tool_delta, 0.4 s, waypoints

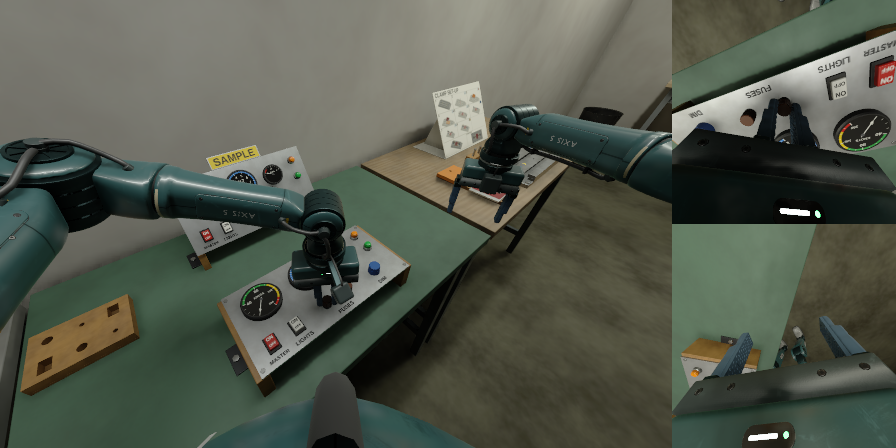R 333 361 478, 0 100 -1, 92 0 -39, 94. L -18 429 283, 1 100 0, -99 1 -11, 18. Base. Head 0 40. Camera 527, 0 64 77, 100 0 0

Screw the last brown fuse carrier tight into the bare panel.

R500500500 L499501503500500607482 B500500500
